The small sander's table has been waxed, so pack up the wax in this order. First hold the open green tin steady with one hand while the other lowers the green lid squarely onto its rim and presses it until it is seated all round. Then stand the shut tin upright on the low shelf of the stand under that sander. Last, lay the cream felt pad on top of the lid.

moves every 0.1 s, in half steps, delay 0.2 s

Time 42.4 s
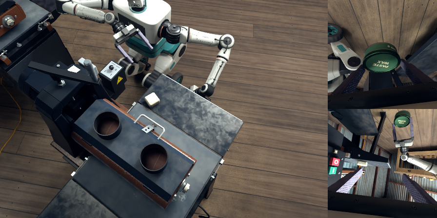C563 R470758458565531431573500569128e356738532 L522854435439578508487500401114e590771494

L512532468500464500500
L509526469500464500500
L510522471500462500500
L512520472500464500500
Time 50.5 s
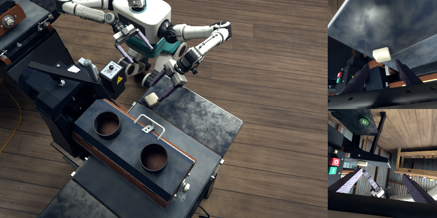C563 R470758458565531431573500568128e356738532 L487756398436572471542500409084e574729475

hold
hold
hold
hold
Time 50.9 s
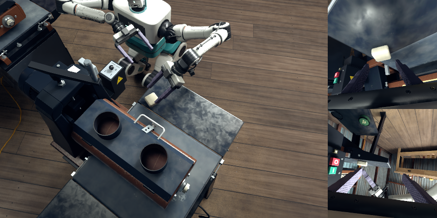C563 R470758458565531431573500569128e356738532 L485757397436571470542500409084e573729474

L496518496
L492536494500498500500e502506496
L492544494e504508497
L493540496e505512498
L495534497e504512496
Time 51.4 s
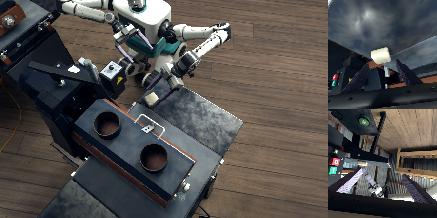C563 R470758458565531431573500569128e356738532 L484761396436571470543500410084e573730473

L496524498e504508497
L497514501e502502501
hold
hold
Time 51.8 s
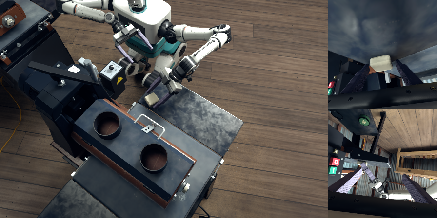C563 R470758458565531431573500569128e356738532 L483768395436571469543500410084e574732473

L500498500500500500460
L501500498500500500460
L502500501500500500460
hold
L500500500500500500465
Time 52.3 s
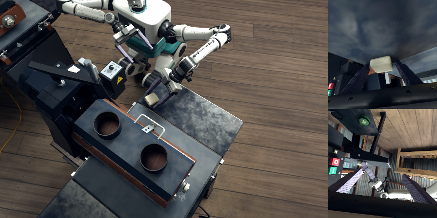C563 R470758458565531431573500569128e356738532 L483769395436571469543500410084e574732473

hold
L500500500
L500490500
L502480501
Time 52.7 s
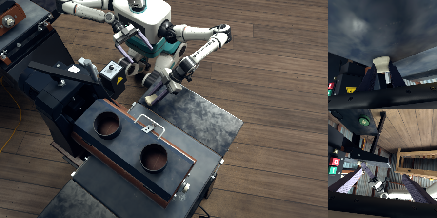C563 R470758458565531431573500569128e356738532 L483769395436571469543500410036e574732473

L504470502
L504466502
L502470501
L502480501
